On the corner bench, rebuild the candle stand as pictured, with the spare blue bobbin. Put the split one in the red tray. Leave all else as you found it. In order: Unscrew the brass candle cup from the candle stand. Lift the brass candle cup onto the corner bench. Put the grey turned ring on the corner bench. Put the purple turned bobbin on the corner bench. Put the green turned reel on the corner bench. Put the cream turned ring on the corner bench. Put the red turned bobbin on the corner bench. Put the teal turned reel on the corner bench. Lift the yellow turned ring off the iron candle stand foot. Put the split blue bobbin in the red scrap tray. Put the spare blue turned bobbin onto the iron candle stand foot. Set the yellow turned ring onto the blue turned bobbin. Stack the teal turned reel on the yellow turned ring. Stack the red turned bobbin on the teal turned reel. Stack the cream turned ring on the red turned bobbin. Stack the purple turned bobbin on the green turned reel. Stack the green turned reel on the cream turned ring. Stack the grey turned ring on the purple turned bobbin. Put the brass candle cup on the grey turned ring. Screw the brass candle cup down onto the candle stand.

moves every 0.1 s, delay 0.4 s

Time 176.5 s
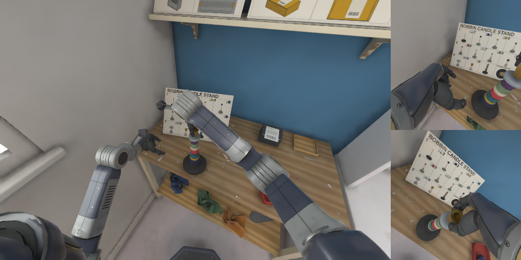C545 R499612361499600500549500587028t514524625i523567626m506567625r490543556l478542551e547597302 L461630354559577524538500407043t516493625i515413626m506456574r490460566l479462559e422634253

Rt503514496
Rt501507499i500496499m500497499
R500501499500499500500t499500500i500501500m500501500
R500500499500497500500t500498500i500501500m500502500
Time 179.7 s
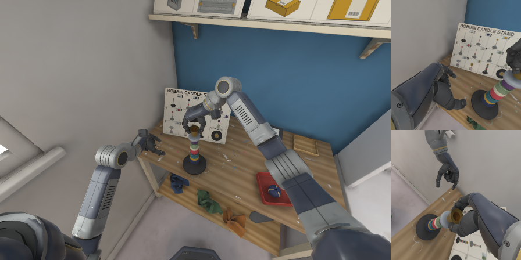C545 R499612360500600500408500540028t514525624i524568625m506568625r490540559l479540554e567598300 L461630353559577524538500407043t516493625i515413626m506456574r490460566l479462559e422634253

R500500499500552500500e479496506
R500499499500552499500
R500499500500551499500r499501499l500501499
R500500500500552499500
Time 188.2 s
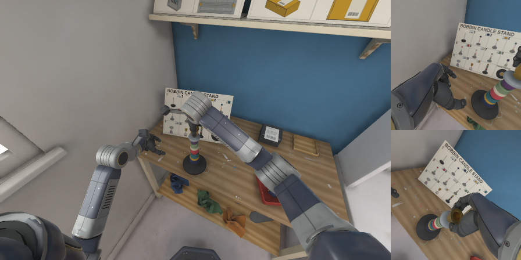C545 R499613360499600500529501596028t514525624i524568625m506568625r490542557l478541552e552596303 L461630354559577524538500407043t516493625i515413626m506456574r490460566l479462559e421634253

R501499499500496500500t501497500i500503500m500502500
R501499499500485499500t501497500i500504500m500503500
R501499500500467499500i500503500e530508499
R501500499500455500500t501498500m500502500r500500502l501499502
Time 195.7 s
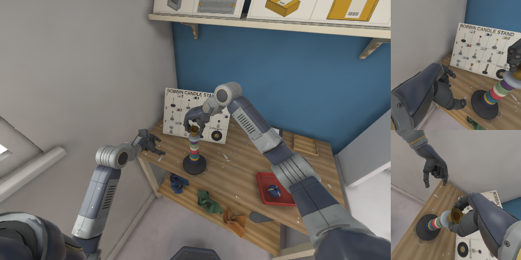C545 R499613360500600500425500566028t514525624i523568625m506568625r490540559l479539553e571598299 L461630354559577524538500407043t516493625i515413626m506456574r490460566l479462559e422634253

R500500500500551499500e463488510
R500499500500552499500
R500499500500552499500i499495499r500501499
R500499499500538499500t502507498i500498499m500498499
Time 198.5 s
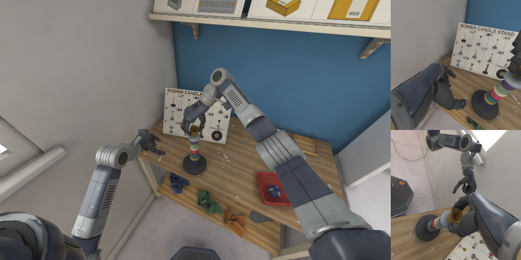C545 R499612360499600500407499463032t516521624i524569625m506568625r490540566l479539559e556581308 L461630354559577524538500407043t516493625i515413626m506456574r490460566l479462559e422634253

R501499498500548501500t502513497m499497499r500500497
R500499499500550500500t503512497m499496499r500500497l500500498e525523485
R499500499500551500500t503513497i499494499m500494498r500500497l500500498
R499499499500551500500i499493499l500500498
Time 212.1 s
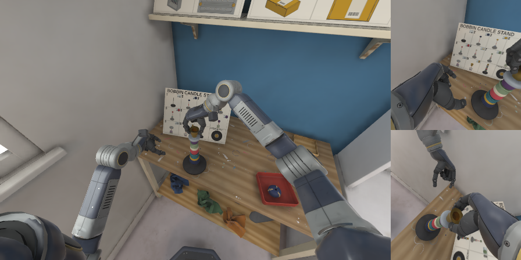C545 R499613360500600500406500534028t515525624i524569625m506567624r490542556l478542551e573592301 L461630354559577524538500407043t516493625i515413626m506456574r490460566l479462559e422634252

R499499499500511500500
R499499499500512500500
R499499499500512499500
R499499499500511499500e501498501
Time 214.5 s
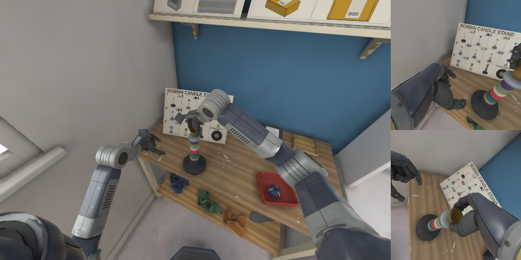C545 R499613360499600500465499594027t513525624i523567625m506567625r490543556l478542551e572593301 L461630354559577524538500407043t516493625i515413626m506456574r490460566l479462559e422634253

hold
R499499499500505499500
R499499499500509500500
R499499499500509500500
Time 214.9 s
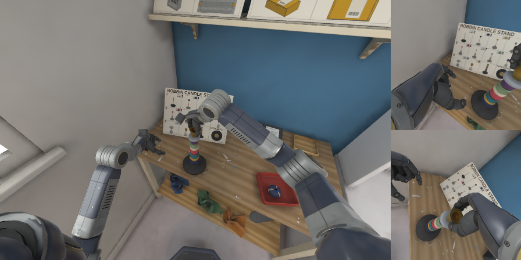C545 R499613360499600500460499592027t515525624i523568625m506567624r490543556l478542551e573594301 L461630354559577524538500407043t516493625i515413626m506456574r490460566l479462559e421634253

R499499499500509500500
hold
R500499499500502499500
hold
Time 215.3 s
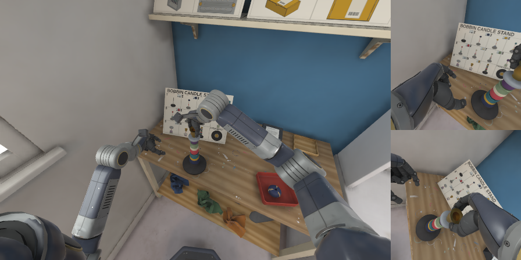C545 R499613360499600500469499595027t513525624i523568625m507567624r490543556l478542551e572594301 L461630354559577524538500407043t516493625i515413626m506456574r490460566l479462559e422634253

Rt511524493
R499499500500502500500
R499499500500505500500
R499499499500508500500
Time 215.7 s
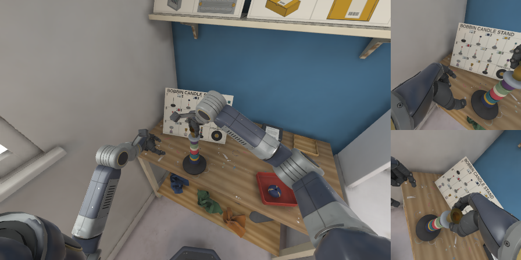C545 R499613360499600501473499596027t513525624i524568625m507568624r490543556l478542551e571594301 L461630354559577524538500407043t516493625i515413626m506456574r490460566l479462559e422634253

R499499499500510500500
R499499499500509500500
R500499500500506499500t513524493m499490497
hold
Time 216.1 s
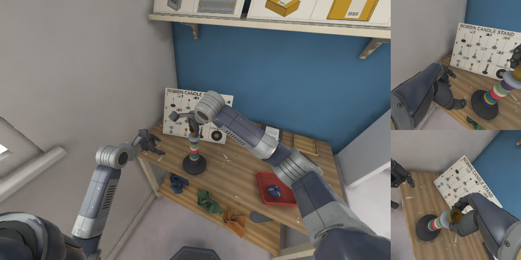C545 R499613360499600501479499598027t513525624i524568625m507568624r490543556l478542551e570594302 L461630354559577524538500407043t516493625i515413626m506456574r490460566l479462559e421634253

hold
R499499500500501500500
hold
Ri498489497m500494498
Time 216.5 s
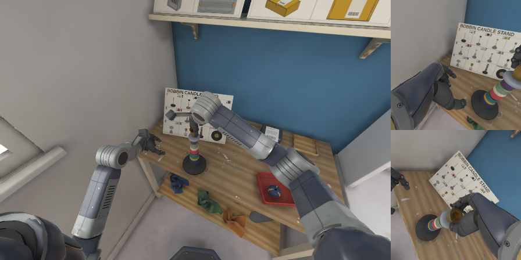C545 R499613360500600501487499599027t513525624i524568625m506566624r490543556l478542551e569593302 L461630354559577524538500407043t516493625i515413626m506456574r490460566l479462559e422634253

hold
hold
hold
hold
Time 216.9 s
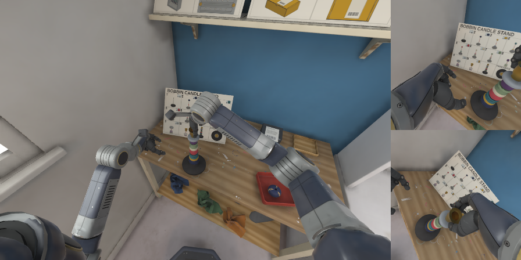C545 R499613360499600500487499599026t517525625i524568625m506564624r490543556l478542551e569593302 L461630354559577524538500407043t516493625i515413626m506456574r490460566l479462559e422634253

R501500499500500500500t506524493m500497499
hold
hold
Rt505523492m500496498
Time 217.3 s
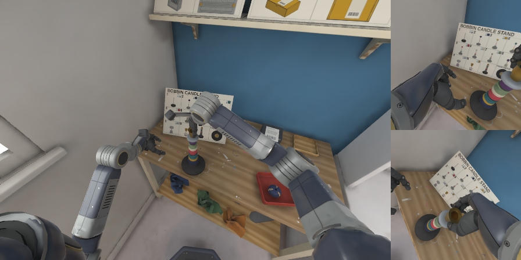C545 R499613360499600500487499599026t519525625i524568625m506564624r490543556l478542551e569593303 L461630354559577524538500407043t516493625i515413626m506456574r490460566l479462559e422634253

hold
R500499499500500500500
Rt504523493
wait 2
Rt502514496i499492498m500497499
Rt501502500i500499500m500499500
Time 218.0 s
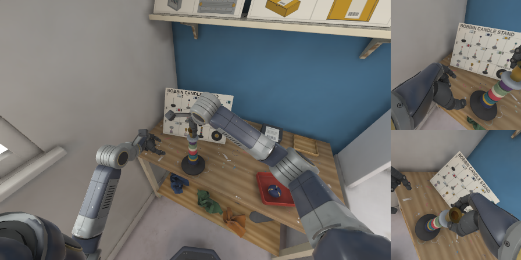C545 R499613359499600501486499599026t518526624i524569625m506565624r490543556l478542551e569594302 L461630354559577524538500407043t516493625i515413626m506456574r490460566l479462559e422634253

Rt500499500i500501500m500501500
Rt500498500i500503500m500503500
Rt501497500i500504500m500504500
hold
R501500499i499500500
Rt499499500i500499500m500502501r500499504l500499503
Rt498494500i500504500m500508501
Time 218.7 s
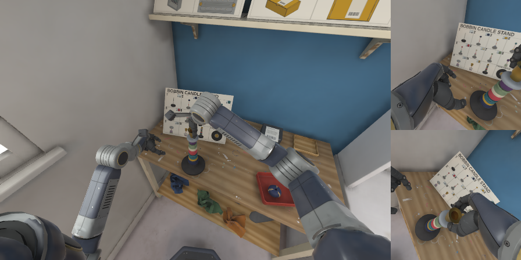C545 R499613359499600500486499599032t517523625i524572625m506567624r490543556l478542551e569594302 L461630354559577524538500407043t516493625i515413626m506456574r490460566l479462559e422634253

Rt497495500r500497504l501498506
Rr500499505
Rm501502500r500499505l500500503
Rr500500504l500500502
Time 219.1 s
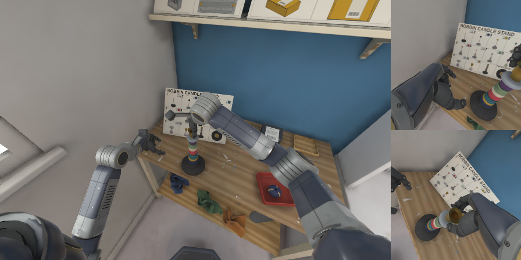C545 R499613359499600500486499599036t518521625i524573626m506570625r490542558l478541553e569594302 L461630354559577524538500407043t516493625i515413626m506456574r490460566l479462559e422634253

hold
hold
Rr500500501l501500501
hold
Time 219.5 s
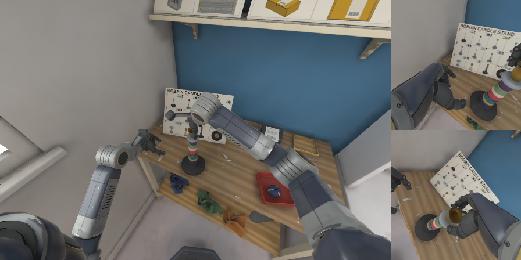C545 R499613359499600500486499599046t516516625i524578626m506577625r490540564l478540558e569594302 L461630354559577524538500407043t516493625i515413626m506456574r490460566l479462559e422634253

hold
R499499500500498499500t500501500i500499500
R497499502500496498500t500507499i500497499m500497499r500500499l500500499
R497499502t500504500i500496500m500497500r499500500l500499500
Rt500505500i500495500m500496500r499500500
Rt500499500i500496500m500496500r500500501l500500501
Ri500495500m500496500r501500500
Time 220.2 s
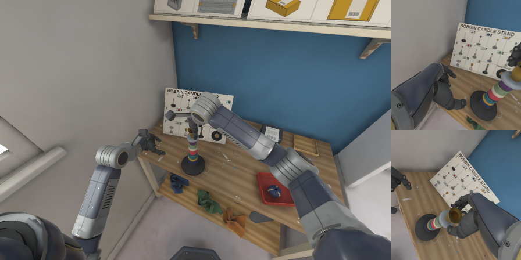C545 R498613360500600500484500599045t515517625i524577626m507577625r490540566l479539559e568593303 L461630354559577524538500407043t516493625i515413626m506456574r490460566l479462559e422634253

Ri500495500m500496500
Ri500495500m500496500
Ri500495500m500496500
Ri500495500m500496500
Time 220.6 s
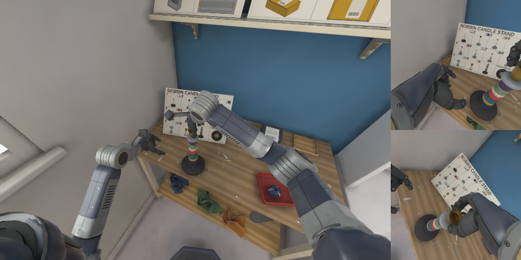C545 R498613360501600500483500599038t515519625i524571625m507572625r490540566l479539560e568593303 L461630354559577524538500407043t516493625i515413626m506456574r490460566l479462559e422634253

Ri500495500m500496500
Ri499500500m500496500
Rm500496500
Rm500496500
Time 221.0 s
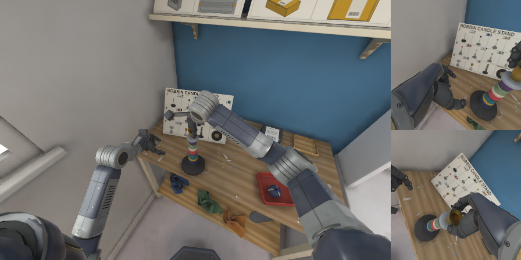C545 R498613360501600500483500599033t515518624i524565625m507567625r490540566l479539560e568593303 L461630354559577524538500407043t516493625i515413626m506456574r490460566l479462559e422634253

Rt500506499i500496499m500499499l500500499
Rt501514498i500492498m499496498r500500498l500500498
Rt502521496i499489497m499492497r500500497l501500497
Rt502521496i498489497m499491497r500500497
Rt501516497i498491497m500493497r500500497l501501497
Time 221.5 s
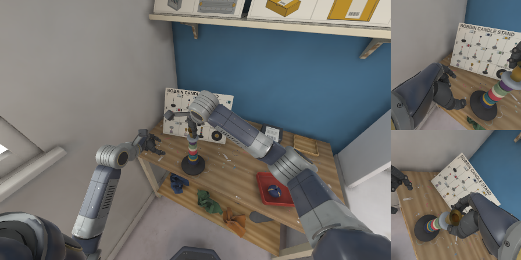C545 R498613360501600500483500599029t515520624i524564625m506563625r491540565l479539559e568593303 L461630354559577524538500407043t516493625i515413626m506456574r490460566l479462559e422634253

Rr500500497
Rr500500497l500500498
Rr499500497l500500498
hold
R501499499500505500500r500501498l500501498
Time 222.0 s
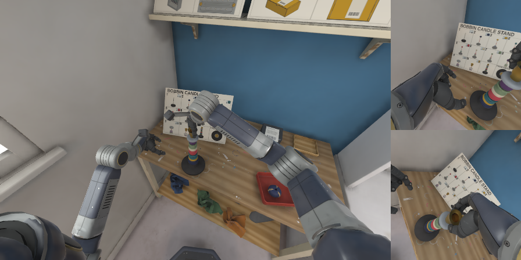C545 R498613360501600500483500599027t514520624i523564625m506562625r491540561l479540555e568593303 L461630354559577524538500407043t516493625i515413626m506456574r490460566l479462559e422634253

R501499499500509500500
R501499499500511500500
R501499499500511500500t504518496i499490497m499492497r500501498l500501499
R501499499500509500500t506520495i499489497m499490496
R501499499501506500500t507523494m499489495r499501499l500501499
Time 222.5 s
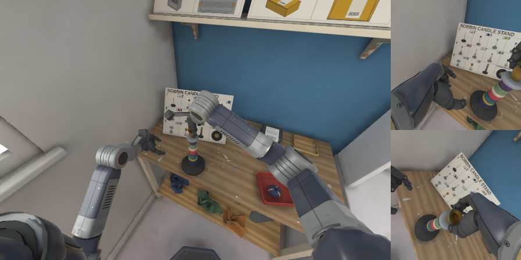C545 R498613360501600500488500599027t514521624i523564625m506563625r490540558l479540553e566593303 L461630354559577524538500407043t516493625i515413626m506456574r490460566l479462559e422634253

R501499499501504500500i498489496r499502499
R500499499500504500500t508523494
R501499499500499500500i497488496
R501499499
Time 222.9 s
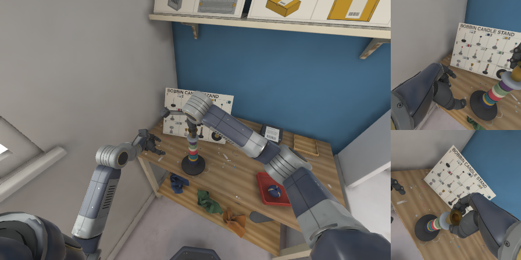C545 R498613360501600500502500600027t511521624i525563625m506562625r490541556l478542552e564592304 L461630354559577524538500407043t516493625i515413626m506456574r490460566l479462559e422634253

Rt510522494
hold
hold
R500499499500504500500
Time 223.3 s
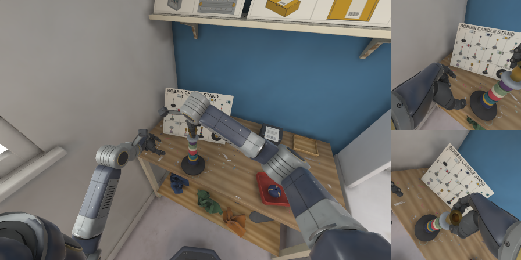C545 R498613360501600500502500600026t511521624i525563625m506562624r490543556l478542551e564592304 L461630354559577524538500407043t516493625i515413626m506456574r490460566l479462559e422634253

R500499499500508500500
R500499499500510500500t511523494m500491496
R500499499500510500500
hold
R500499499t514523494
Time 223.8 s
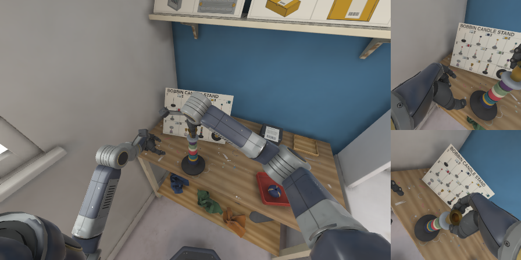C545 R498613360501600500506500600026t511521624i524563625m506562624r490543556l478542551e562592304 L461630354559577524538500407043t516493625i515413626m506456574r490460566l479462559e422634253

hold
hold
R500499499500505500500t515523494i497487495
R500499499500508500500
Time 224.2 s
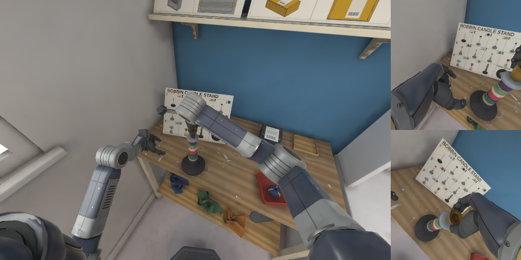C545 R498613360501600500515500599026t510521624i525563625m506562624r490543556l478542551e560592304 L461630354559577524538500407043t516493625i515413626m506456574r490460566l479462559e422634253

R500499499500509500500t517523494
R500499499500509500500
hold
R499499499501503500500
Ri497485496m500498500
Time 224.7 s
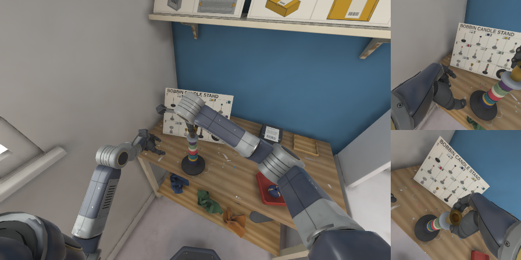C545 R498613360501600500521500598026t509521624i525563625m506562624r490543556l478542551e559592305 L461630354559577524538500407043t516493625i515413626m506456574r490460566l479462559e422634253

R499500501500501500500t509524493i497485495m500502501
Rt505523494i497486495m500499500
hold
Rt502523494i499487496
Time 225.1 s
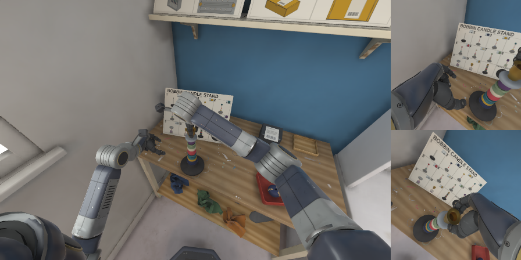C545 R498613360501600500527499596023t519521624i524564625m506554621r490543556l478542551e557591305 L461630354559577524538500407043t516493625i515413626m506456574r490460566l479462559e422634253

Rt501518496i499490497
R503500499t501506499i500497499m500501500
R502501497t500499500i499500500
R502500496t500499500i500502500m500503501
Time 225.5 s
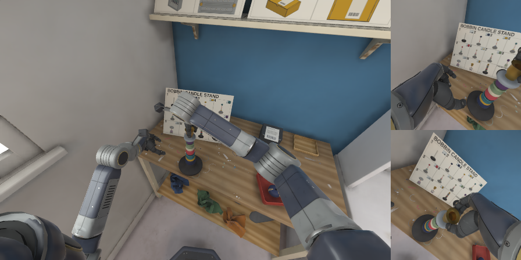C545 R497613360500600500527500596023t521521624i523563625m506554622r490543556l478542551e557591305 L461630354559577524538500407043t516493625i515413626m506456574r490460566l479462559e422634253

R502500496i500502500m500502500
R501500495t500500499i500502500m500503500
R500500495t500497500i500505500m500506501
Rt497494500i500512500m500517502r500499502l500500503
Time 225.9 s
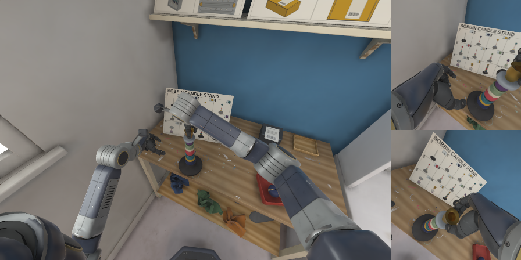C545 R497613359500600500528500596027t521518624i522564625m506555622r490543556l478542551e557592305 L461630354559577524538500407043t516493625i515413626m506456574r490460566l479462559e422634253

Rt495498501i501511500m500516503r500498506l501498505
Rt495501500i501506500m501512502r500499504l501497504
Rr500497504l501498504
Rr500498504l500499504
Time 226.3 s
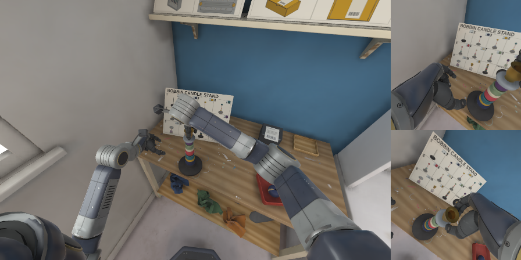C545 R497613358501600500528500596037t521515624i523571625m506564623r490543556l478542552e557592305 L461630354559577524538500407043t516493625i515413626m506456574r490460566l479462559e422634253

Rt499498500i500502500m500504500l500500503
R501498499t499498500
R501496499r500501501
R501489499r500501501
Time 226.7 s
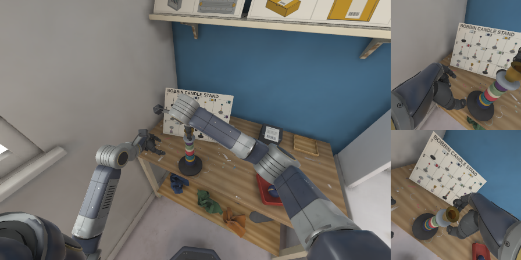C545 R497613358501600500528500596045t516516624i524577625m507576625r490539563l479539558e557592305 L461630354559577524538500407043t516493625i515413626m506456574r490460566l479462559e422634253

R501482498r500501501e499487505
R503474496
R507470493t500496500i500504500m500504500r500500501
R517477482t500495500i500505500m500505500
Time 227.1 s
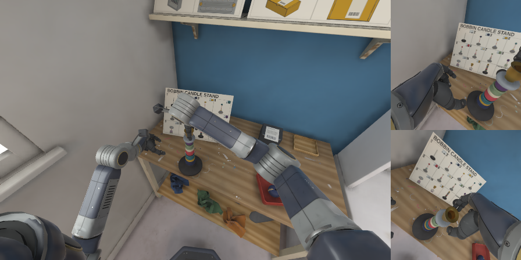C545 R497611358501600500528500596050t515514624i524579625m506579625r490540565l478539559e557591305 L461630354559577524538500407043t516493625i515413626m506456574r490460566l479462559e422634253

R528486470
R533492466i500502500e533498496
R533494467e543483497
R526497473e537478497
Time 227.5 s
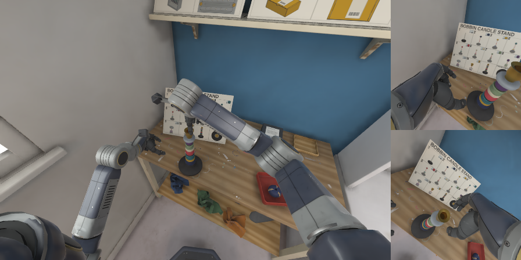C545 R501600354501600500528499596056t515511624i524582625m506583625r490540566l479539559e559586306 L461630354559577524538500407043t516493625i515413626m506456574r490460566l479462559e422634253

R517499481e527485496
R508499490e512491498
R503499496
hold
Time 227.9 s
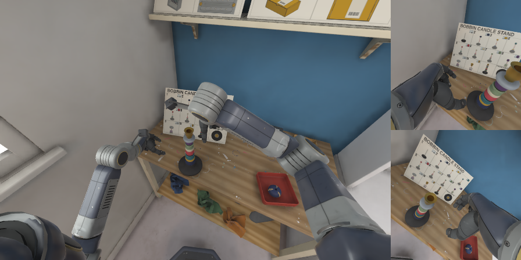C545 R513598341500600501528499596060t515509624i524584625m506584625r490540566l479539559e574582305 L461630354559577524538500407043t516493625i515413626m506456574r490460566l479462559e421634253

hold
hold
hold
hold
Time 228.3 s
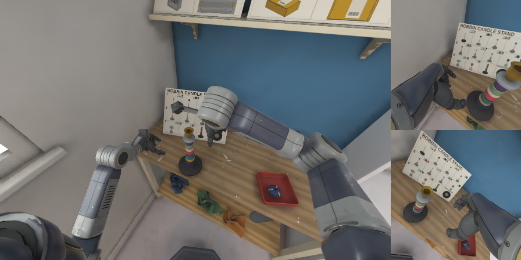C545 R516598338501600500528500596060t515509624i524584625m506584625r490540566l479539559e578580304 L461630354559577524538500407043t516493625i515413626m506456574r490460566l479462559e422634253

hold
hold
hold
hold
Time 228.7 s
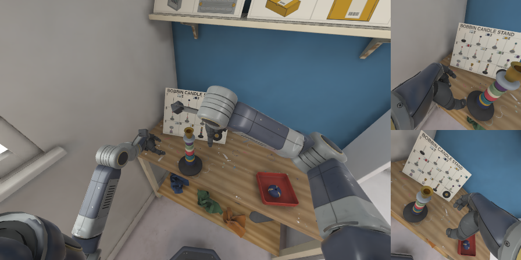C545 R516598338501600500528500596060t515509624i524584625m506584625r490540566l479539559e578580304 L461630354559577524538500407043t516493625i515413626m506456574r490460566l479462559e422634253

hold
hold
hold
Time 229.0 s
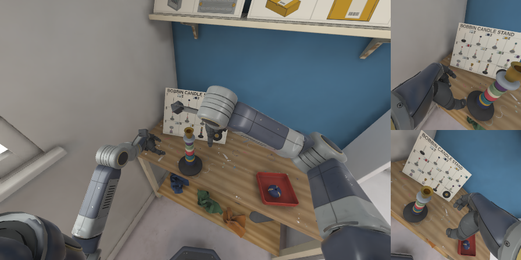C545 R516598338501600500528500596060t515509624i524584625m506584625r490540566l479539559e578580304 L461630354559577524538500407043t516493625i515413626m506456574r490460566l479462559e422634253

hold
hold
hold
hold
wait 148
done
